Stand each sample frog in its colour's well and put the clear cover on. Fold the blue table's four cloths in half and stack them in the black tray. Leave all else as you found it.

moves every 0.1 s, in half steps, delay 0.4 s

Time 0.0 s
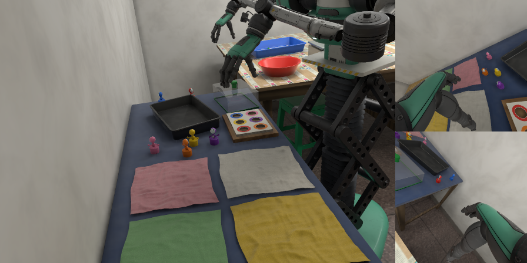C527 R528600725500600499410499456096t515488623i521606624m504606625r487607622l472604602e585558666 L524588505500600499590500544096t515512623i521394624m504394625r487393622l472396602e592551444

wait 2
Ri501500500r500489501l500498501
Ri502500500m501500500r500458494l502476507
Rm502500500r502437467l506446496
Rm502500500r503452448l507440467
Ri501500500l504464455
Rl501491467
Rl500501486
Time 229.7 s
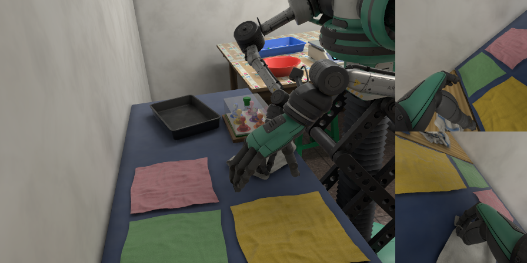C527 R538651467499600500425499433000t516542622i521557625m504555625r487552622l473554609e541568561 L523599384500600500600500506096t515512623i521396625m504393625r487393622l472397603e630568382

hold
hold
Rr500499500
Rl500499500
Rt500507498
hold
Rm500497499
hold
Ri499492498
hold
Rt501508497m500496498
Rr500499500l500499500
Rm500496499
hold
Ri500492497
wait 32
R502500502t500508497
R502494502t500507498i500493498
R502486502
R500476502t500506498
R498468500r500499500l500499500
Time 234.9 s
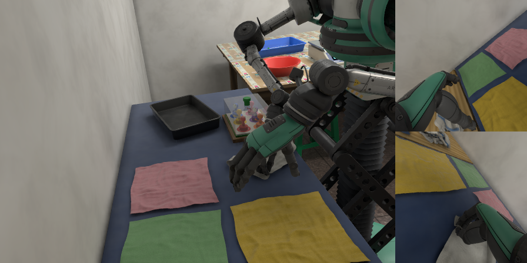C527 R538651467499600499425499433000t516542623i521557626m504555625r487550622l473552609e541568561 L523599384500600500600500506096t515512623i521396625m504393625r487393622l472397603e630568382

R498460498
R498454498
R496448497
R493440495
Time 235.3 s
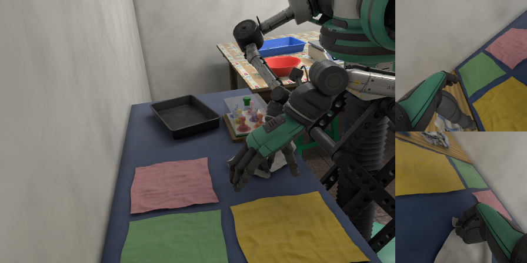C527 R539648468500600500425500433000t516542623i522556626m504554625r487550622l473552609e540567562 L523599384500600500600500506096t515512623i521396625m504393625r487393622l472397603e630568382

R491434492500502500500
R488426490500508500500e489462496
R486420489500514500500e490460490
R484416485500516500500e490460486
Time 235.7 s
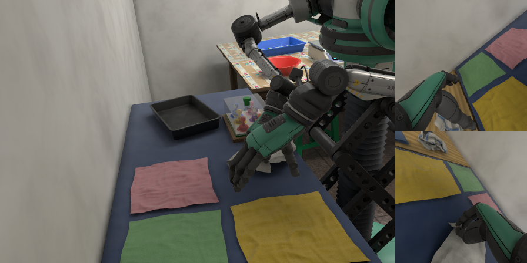C527 R538638467500600500425500433000t516542623i522556626m504553625r487549622l473551609e539563563 L523599384500600500600500506096t515512623i521396625m504393625r487393622l472397603e630568382

R483414483500514498500e493462485
R481412482500514498500e493462485
R478410484500514500500e495462483
R478412484500514500500e495460481
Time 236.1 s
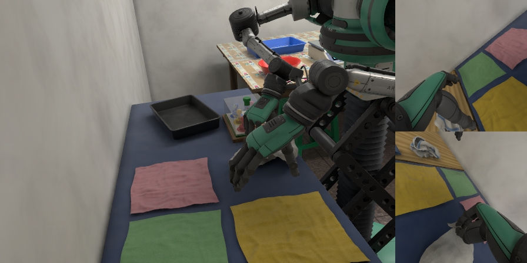C527 R536624465499600500421499438000t516542623i522556626m504553625r487549622l473551609e537556563 L523599384500600500600500506096t515512623i521396625m504393625r487393622l472397603e630568382

R478412484500514500500
R480414484500514500500
R480412484502512500500
R480414484502512500500
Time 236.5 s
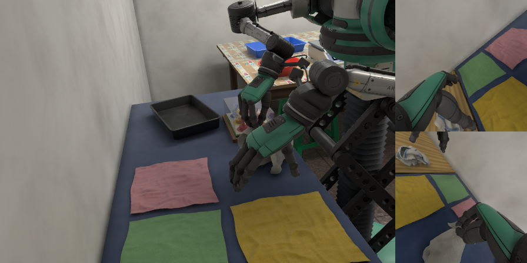C527 R532606462500600500416500446000t516542623i522556626m504553625r487549622l473551609e536548560 L523599384500600500600500506096t515512623i521396625m504393625r487393622l472397603e630568382

R480414484500512500500e502458476
R482422485500512500500e503458480
R486432487500510500500
R488446490500508500500
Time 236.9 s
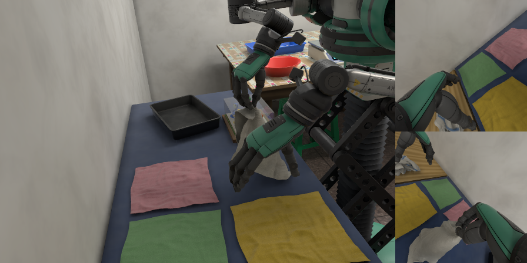C527 R528589459500600500411500454000t516542623i522556626m504553625r487549622l473551609e535541556 L523599384500600500600500506096t515512623i521396625m504393625r487393622l472397603e630568382

R489458492500508500500
R493470495
R497478495
R498490500500502500500
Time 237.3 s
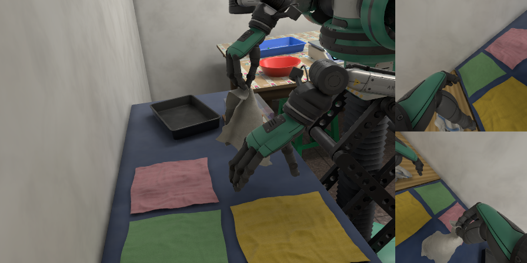C527 R524574456500600500408500461000t516542623i522556626m504553625r487549622l473551609e536533552 L523599384500600500600500506096t515512623i521396625m504393625r487393622l472397603e630568382

hold
hold
R500500500
hold
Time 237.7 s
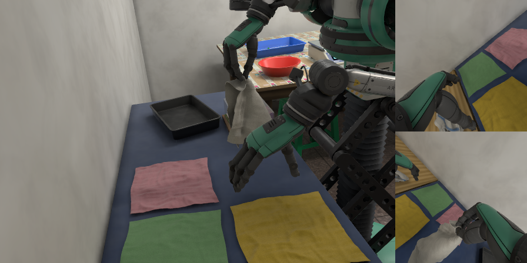C527 R523568455500600501407500464000t516542623i522556626m504553625r487549622l473551609e536530549 L523599384500600500600500506096t515512623i521396625m504393625r487393622l472397603e630568382

hold
hold
hold
hold
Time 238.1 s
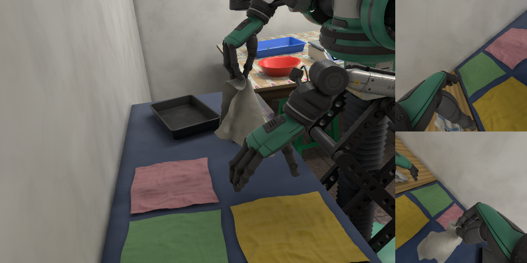C527 R523568455500600501406500465000t516542623i522556626m504553625r487549622l473551609e536530549 L523599384500600500600500506096t515512623i521396625m504393625r487393622l472397603e630568382

hold
hold
hold
hold
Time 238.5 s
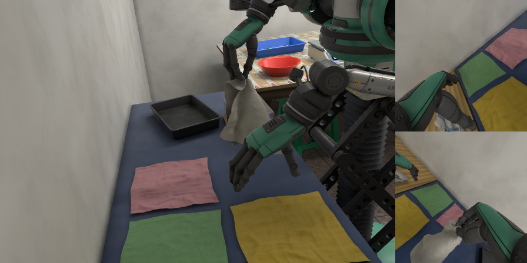C527 R523568455500600501406500465000t516542623i522556626m504553625r487549622l473551609e536530549 L523599384500600500600500506096t515512623i521396625m504393625r487393622l472397603e630568382

hold
hold
hold
hold
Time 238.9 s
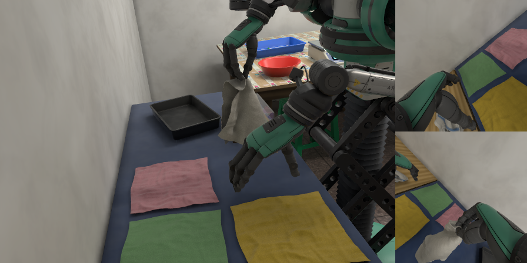C527 R523568455500600501406500465000t516542623i522556626m504553625r487549622l473551609e536530549 L523599384500600500600500506096t515512623i521396625m504393625r487393622l472397603e630568382

hold
hold
hold
hold
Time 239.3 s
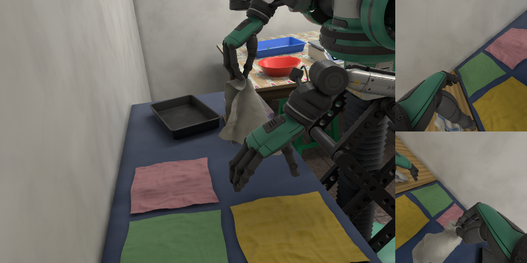C527 R523568455500600501406500465000t516542623i522556626m504553625r487549622l473551609e536530549 L523599384500600500600500506096t515512623i521396625m504393625r487393622l472397603e630568382

hold
hold
hold
hold
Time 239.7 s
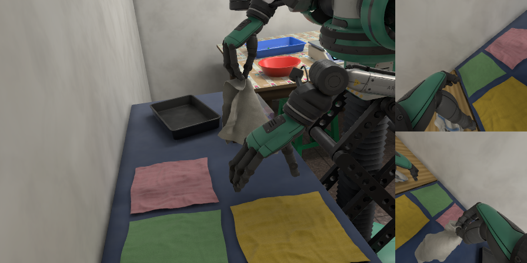C527 R523568455500600501406500465000t516542623i522556626m504553625r487549622l473551609e536530549 L523599384500600500600500506096t515512623i521396625m504393625r487393622l472397603e630568382

hold
hold
hold
hold
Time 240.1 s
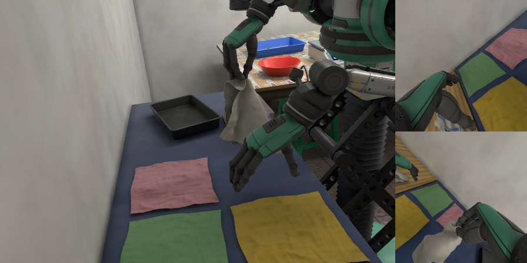C527 R523568455500600501406500465000t516542623i522556626m504553625r487549622l473551609e536530549 L523599384500600500600500506096t515512623i521396625m504393625r487393622l472397603e630568382

hold
hold
hold
hold
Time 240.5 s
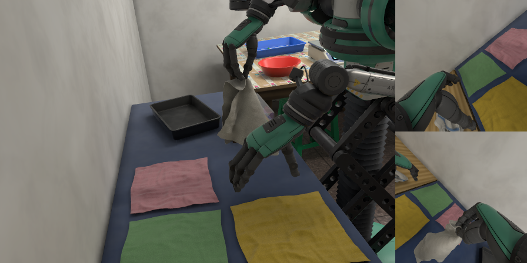C527 R523568455500600501406500465000t516542623i522556626m504553625r487549622l473551609e536530549 L523599384500600500600500506096t515512623i521396625m504393625r487393622l472397603e630568382

hold
hold
hold
hold
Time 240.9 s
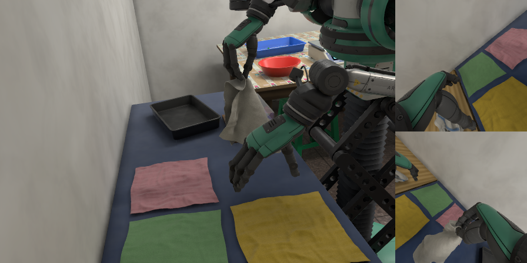C527 R523568455500600501406500465000t516542623i522556626m504553625r487549622l473551609e536530549 L523599384500600500600500506096t515512623i521396625m504393625r487393622l472397603e630568382

hold
hold
hold
hold
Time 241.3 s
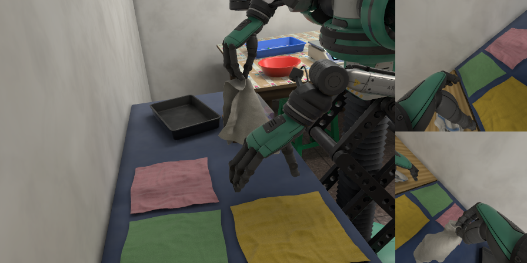C527 R523568455500600501406500465000t516542623i522556626m504553625r487549622l473551609e536530549 L523599384500600500600500506096t515512623i521396625m504393625r487393622l472397603e630568382

hold
hold
hold
hold
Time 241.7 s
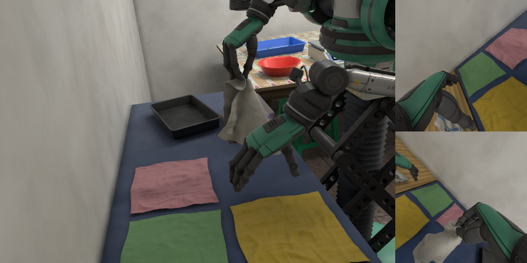C527 R523568455500600501406500465000t516542623i522556626m504553625r487549622l473551609e536530549 L523599384500600500600500506096t515512623i521396625m504393625r487393622l472397603e630568382

hold
hold
hold
hold
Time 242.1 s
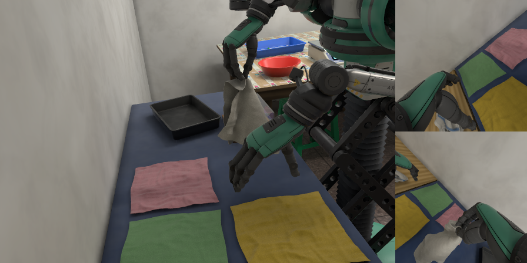C527 R523568455500600501406500465000t516542623i522556626m504553625r487549622l473551609e536530549 L523599384500600500600500506096t515512623i521396625m504393625r487393622l472397603e630568382

hold
hold
hold
hold
hold
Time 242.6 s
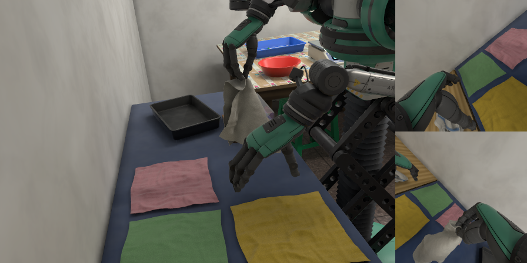C527 R523568455500600501406500465000t516542623i522556626m504553625r487549622l473551609e536530549 L523599384500600500600500506096t515512623i521396625m504393625r487393622l472397603e630568382

hold
hold
hold
hold
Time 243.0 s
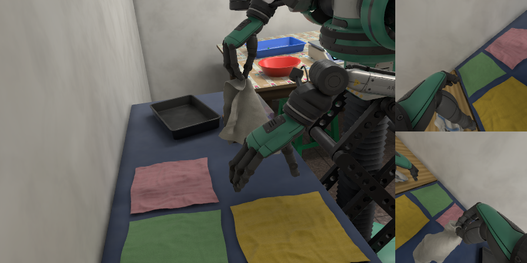C527 R523568455500600501406500465000t516542623i522556626m504553625r487549622l473551609e536530549 L523599384500600500600500506096t515512623i521396625m504393625r487393622l472397603e630568382

hold
hold
hold
hold
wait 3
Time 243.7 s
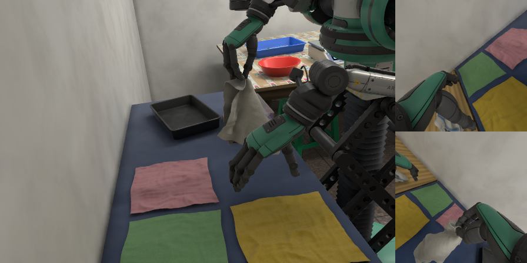C527 R523568455500600501406500465000t516542623i522556626m504553625r487549622l473551609e536530549 L523599384500600500600500506096t515512623i521396625m504393625r487393622l472397603e630568382

hold
hold
hold
hold
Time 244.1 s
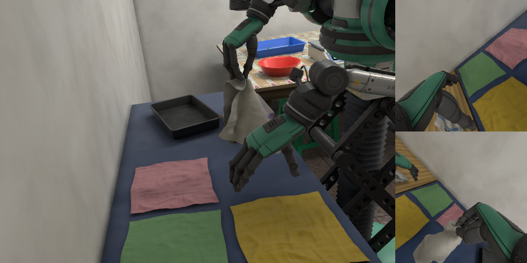C527 R523568455500600501406500465000t516542623i522556626m504553625r487549622l473551609e536530549 L523599384500600500600500506096t515512623i521396625m504393625r487393622l472397603e630568382

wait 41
R500498502500496500500 L502500502502500500500t500492502i500503501m500504501r500503500
R501498504500494500500 L501500506504500501500t500487501i500508500m500509500r500509500l500504502
R501500506500490500500 L502500511506500499500t500486501i500511500m500512500r500512500l500507504
R503500507500488500500 L502500514510500500500t500495500i500510500m500512500r500512500
R503498509500482500500 L503500519514500500500t499496500i500504500m500505500r500505500l501505502
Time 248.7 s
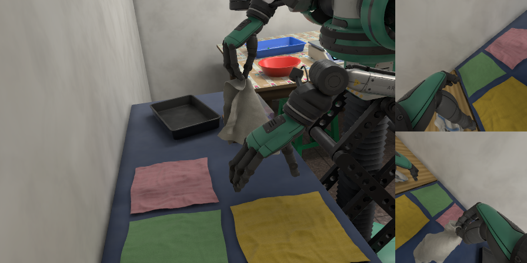C527 R523568455500600501406500465000t516542623i522556626m504553625r487549622l473551609e536530549 L523599384500600500600500506096t515512623i521396625m504393625r487393622l472397603e630568382

R502498513500478500500 L504500523516500503500t500499500i501500500m499500500r500504500l501503501
R504498515500476500500 L506500525518500501500t500492500i500503500m500501500l500504502
R504500515500474500500 L505502527520500501500t500499500i500502500m500503500
R504500513498474500500 L503502527520500501500t500495500i500503500m500502500l500502501
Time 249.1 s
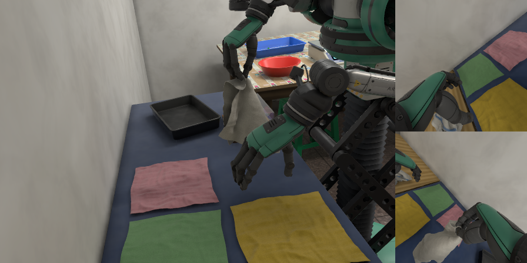C527 R523569456500600501409501459000t516542623i522556626m504553625r487549622l473551609e536531551 L524599386500600504600500506076t516498624i521408625m504406625r487406622l472403606e630569382

R504500515498474500500 L503502529520500501500t500503500i500500499m500502500
R504498515500474500500e500500535 L505500527520500501500i500499500
R504498515500474500500e501500531 L505502527520500501500t500503500i500499500
R504498515500474500500 L505502527520500501500
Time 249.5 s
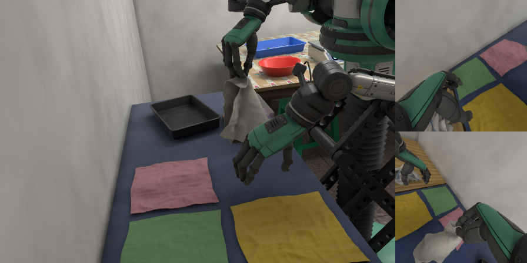C527 R524568458500600501417501445000t516542623i522556626m504553625r487549622l473551609e535532557 L524599392499599516600500507068t515493625i521411626m504409625r487409622l472408608e631572384

R504498515500474500500 L503502527520500501500
R504500515500474500500 L503502527520500501500
R504500515500474500500 L505502527520500501500
R504500515500474500500 L505502527520500501500
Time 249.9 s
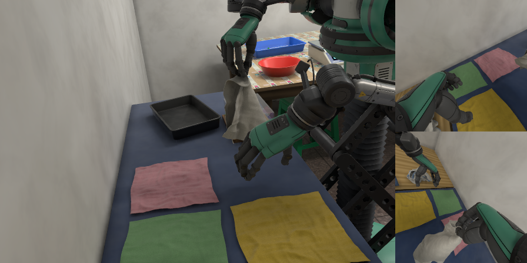C527 R524568461500600500428500431000t516542623i522556626m504553625r487549622l473551609e535533563 L525600398498595530600500507070t515496625i521410625m504411625r487410622l472408608e632576386

R504498515500474500500 L505502527520500501500
R504498515500472500500 L505502527520500501500
R504500515500472500500 L505504527520500501500
R504500513500474500500 L503504527520500501500
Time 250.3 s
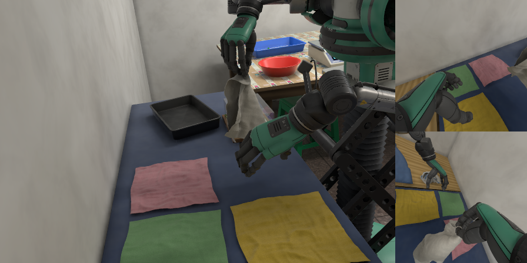C527 R525568464500600500442500419000t516542623i522556626m504553625r487549622l473551609e536535568 L526600404498590543600500507070t515496625i521411625m504411625r487410622l472408608e633579389

R504500515500474500500 L503504527520500501500
R504498515500474500500 L505502529520500501500
R502500514500474500500 L505504529520500501500
R504498515500474500500 L505504529520500501500
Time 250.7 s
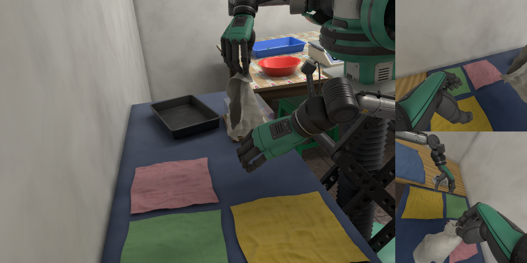C527 R526568467500600500458500409000t516542623i522556626m504553625r487549622l473551609e536538573 L527600410497584555600500507070t515496625i521411625m504411625r487410622l472408608e634583392

R504500513500474500500 L505504527520500501500
R504500513500474500500 L505502527520500501500
R504500513500476500500 L504502525518500503500
R504498513500478500500 L504502523516500503500
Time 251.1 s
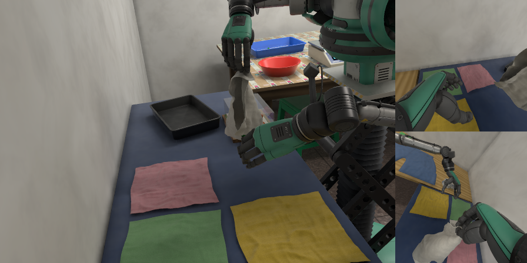C527 R527568469500600500475500403000t516542623i522556626m504553625r487549622l473551609e537540576 L528601416496575566600500507070t515496625i521411625m504411625r487410622l472408608e635587395

R502498511500482500500 L503502521514500500500
R503498509500484500500 L503502517512500500500
R503500507500488500500 L502502513510500502500
R501500504500492500500 L503502509506500501500
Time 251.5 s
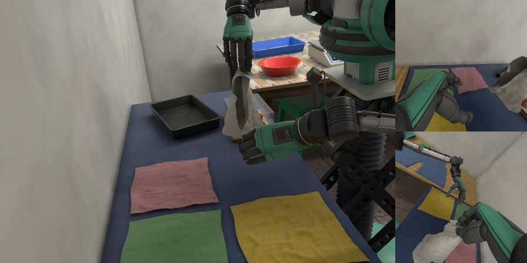C527 R527568472500600500493500400000t516542623i522556626m504553625r487549622l473551609e537542577 L529601421495566575600500507070t515496625i521411625m504411625r487410622l472408608e637591399

R501500504500494500500 L501500506504500501500
L501500504
hold
hold
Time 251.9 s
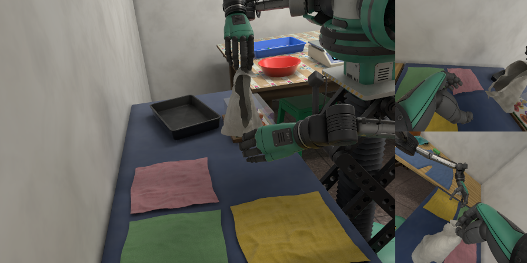C527 R528568474500600500504500400000t516542623i522556626m504553625r487549622l473551609e538544578 L530602425495559581600500507070t515496625i521411625m504411625r487410622l472408608e637593402

hold
hold
hold
L499498508502500500500t500497500i500504500m500503500r500503500l500503501
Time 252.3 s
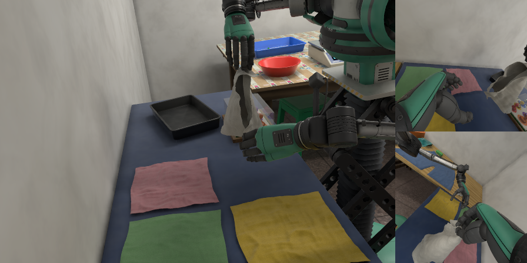C527 R528568474500600499507499400000t516542623i522556626m504553625r487549622l473551609e538544578 L530602426494558582600500507070t515496625i521411625m504411625r487410622l472408608e638593403

L499494516t500492500i500509500m500509500r500509500l500509501
L499492528504500501500t500489500i500512500m500512500r500512500l500512500
L498488536506500499500t500490500i500505500m500505500r500506500l500503499
L498488544508500499500t500497500i500504500m500505500r500505500l500503500
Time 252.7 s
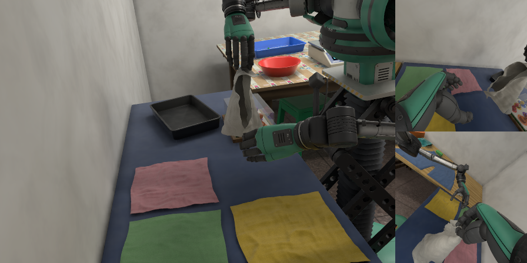C527 R528568474500600499507500400000t516542623i522556626m504553625r487549622l473551609e538544578 L530602426494558582600500507070t515496625i521411625m504411625r487410622l472409608e638593403

L498486546508500501500t500497500
L499488542508500501500t500494499i500505499
L498488536506500501500t500499500i500501500l500501500
L500492526504500501500
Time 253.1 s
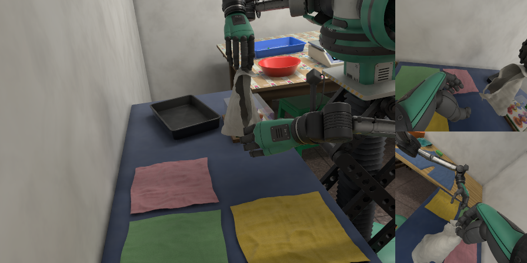C527 R528568474500600499507500400000t516542623i522556626m504553625r487549622l473551609e538544578 L530600432495555584600500507048t515484625i521421625m504421625r488420622l472418609e638594404

L499494516504500501500t500502500
hold
L499498504
hold
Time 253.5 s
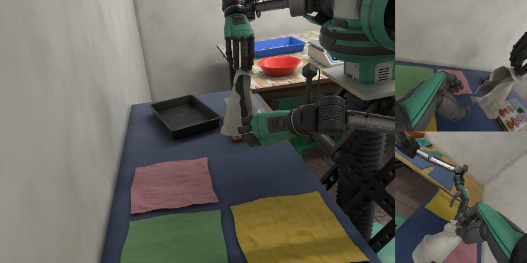C527 R528568474500600499507500400000t516542623i522556626m504553625r487549622l473551609e538544578 L529598440494551586600500507042t515481624i521424625m504424625r488423622l472421610e638596405

hold
hold
hold
L499502504t500506500i500495500m500494500r500495500l500494500
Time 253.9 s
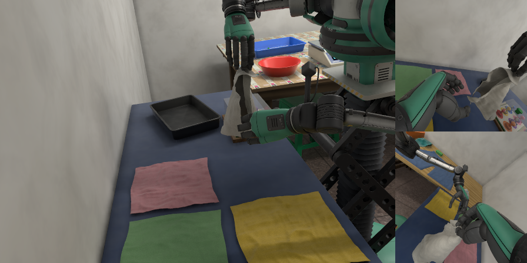C527 R528568474500600499507500400000t516542623i522556626m504553625r487549622l473551609e538544578 L529597442494550587600500507044t515483624i521424625m504424625r488423622l472421609e638596406

L500506510t500509500i500491500m500491500r500491500l500491500
L499510518
L498514524
L497518532e500502502
Re500492500 L496522538e499502504
L495526542e498506510
L495524542
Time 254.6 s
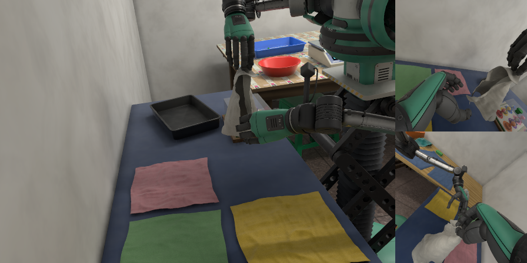C527 R528568474500600499507500400000t516542623i522556626m504553625r487549622l473551609e538544578 L529598444494550587600500507059t515490624i521416625m504416625r487415622l472413609e638597407

L496522538
L497518532
L498514526
L499512520
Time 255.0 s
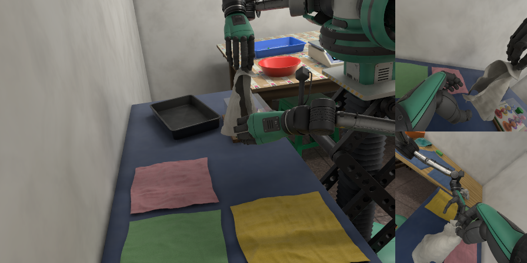C527 R528568474500600500507500400000t516542623i522556626m504553625r487549622l473551609e538543578 L528603451495550587600500506061t515492624i521415625m504415625r487414622l472412609e638597408

L498508514
L498506510
hold
hold
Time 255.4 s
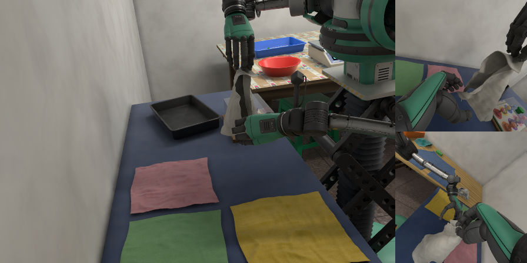C527 R528568474500600499507500400000t516542623i522556626m504553625r487549622l473551609e538543578 L528607457494550587600500506061t515492624i521415625m504415625r487414622l472412609e638599410

hold
L501502506t500494500i500505500m500505500r500505500l500504500
L500506514
L499506516t500494500i500505500m500505500r500505500l500504500
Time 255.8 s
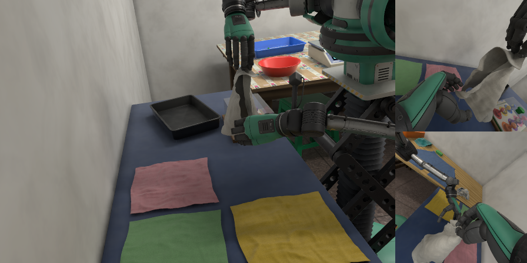C527 R528568474500600499507500400000t516542623i522556626m504553625r487549622l473551609e538543578 L527608460494550587600500507061t515492624i521415625m504415625r487414622l472412609e637600411

L500504514t500496500i500505500m500505500r500505500l500503500
Lt500496500i500505500m500505500r500505500l500503500
Lt500496500i500505500m500505500r500505500l500503500
Lt500496500i500505500m500505500r500505500l500503500
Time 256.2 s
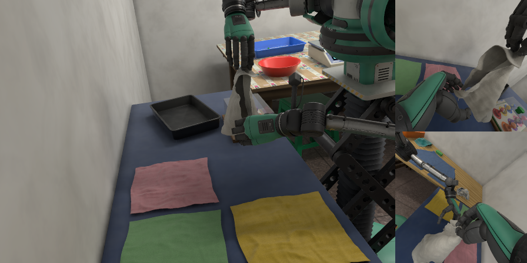C527 R528568474500600500507500400000t516542623i522556626m504553625r487549622l473551609e538543578 L527609461494550587600500507052t515487624i521419625m504419625r488418622l472416610e637600412

Lt500496500i500505500m500505500r500505500l500503500
Lt500496500i500505500m500505500r500505500l500503500
Lt500496500i500505500m500505500r500505500l500503500
Lt500496500i500505500m500505500r500505500l500504500
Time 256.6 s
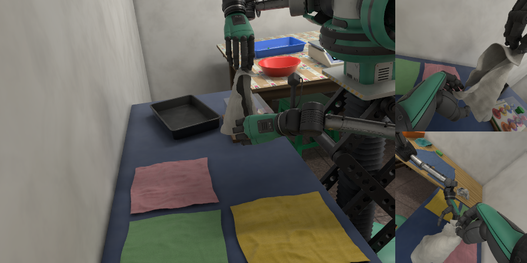C527 R528568474500600499507500400000t516542623i522556626m504553625r487549622l473551609e538543578 L527609463494550587600500507041t515482624i521425625m504426625r488425622l472420610e637600412

Lt500496500i500505500m500505500r500505500l500504500
Lt500496500i500505500m500505500r500505500l500504500
Lt500496500i500505500m500505500r500505500l500505500
Lt499496500i500505500m500505500r500505500l500505500
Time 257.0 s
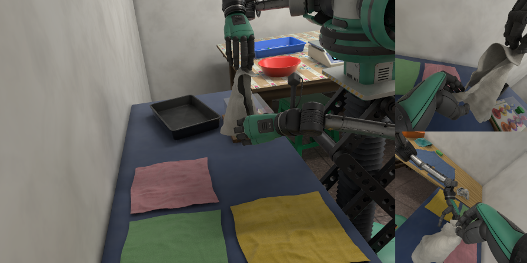C527 R528568474500600499507500400000t516542623i522556626m504553625r487549622l473551609e538543578 L527609463494550587600500507030t515477624i521432625m504432625r488431622l472424610e637600412

Lt499496500i500505500m500505500r500505500l500506500
Lt500495500i500505500m500505500r500505500l501506500
Lt500495500i500505500m500506500r500505500l501506500
Lt500495500i500506500m500506500r500505500l500506500
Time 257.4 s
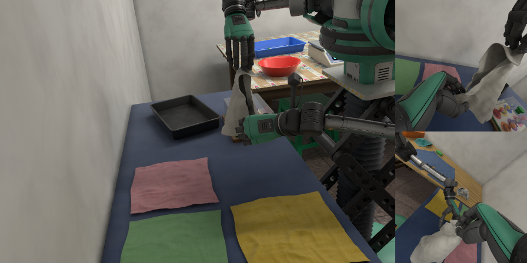C527 R528568474500600499507500400000t516542623i522556626m504553625r487549622l473551609e538543578 L527609462494550587600500507019t516472624i521438625m504439625r488438622l472430610e637600412

Lt500495500i500506500m500506500r500506500l500506500
Lt500495500i500506499m500506500r500506500l500506500
Lt500495500i500506499m500505500r500506500l500506500
Lt500494499l500506499
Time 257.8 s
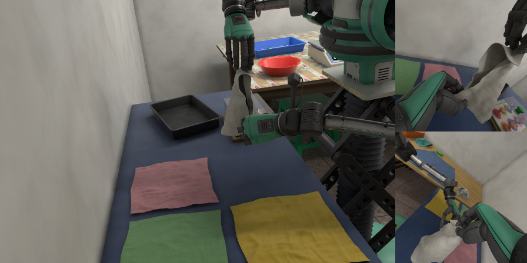C527 R528568474500600499507500400000t516542623i522556626m504553625r487549622l473551609e538543578 L527609462494550587600500507006t515467624i521444626m504446626r488444622l473438610e637600412

Lt500492500m500503499l500506499
Lt500492498i499504499m500504498
Lt501487495i499507497m501505497
Lt501485495i499508497
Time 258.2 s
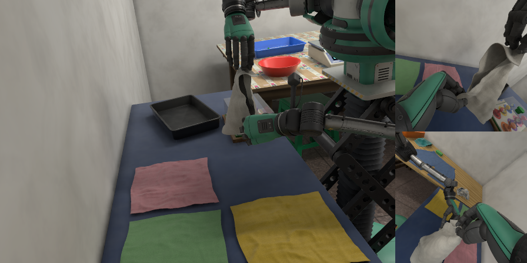C527 R528568474500600499507500400000t516542623i522556626m504553625r487549622l473551609e538543578 L527609462494550587600500507000t515464625i521449626m504451627r487451622l472446610e637600412

hold
hold
hold
hold
